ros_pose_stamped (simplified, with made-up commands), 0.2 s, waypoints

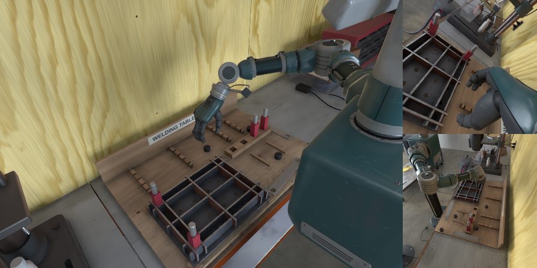R 515 -111 205, 0 0 -100, 10 99 0, 57, tips 15 11 124, 24 83 125, 6 83 125, -10 40 65, -21 40 59. Base. Camera 25 371 749, 58 -53 -62, -70 -71 -6
pose: {position: {x: 0.5148, y: -0.1106, z: 0.2048}, orientation: {x: 0.052, y: 0.999, z: 0.000, w: 0.002}}
gripper: {position: 0.0573}
thumb: {thumb_x: 0.0152, thumb_y: 0.0106, thumb_z: 0.1244}
index: {index_x: 0.0236, index_y: 0.0828, index_z: 0.1254}
middle: {middle_x: 0.0061, middle_y: 0.0829, middle_z: 0.1251}
ring: {ring_x: -0.0101, ring_y: 0.0397, ring_z: 0.0654}
little: {little_x: -0.0212, little_y: 0.0396, little_z: 0.0592}
base: {forward: 0.0000, left: 0.0000, turn_left: 0.000}

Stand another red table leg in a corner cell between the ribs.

pose: {position: {x: 0.5136, y: -0.1646, z: 0.2017}, orientation: {x: 0.055, y: 0.999, z: -0.001, w: 0.000}}
gripper: {position: 0.0575}
thumb: {thumb_x: 0.0153, thumb_y: 0.0112, thumb_z: 0.1244}
index: {index_x: 0.0235, index_y: 0.0826, index_z: 0.1254}
middle: {middle_x: 0.0064, middle_y: 0.0830, middle_z: 0.1251}
ring: {ring_x: -0.0101, ring_y: 0.0397, ring_z: 0.0652}
little: {little_x: -0.0208, little_y: 0.0395, little_z: 0.0591}
base: {forward: 0.0000, left: -0.0001, turn_left: 0.000}
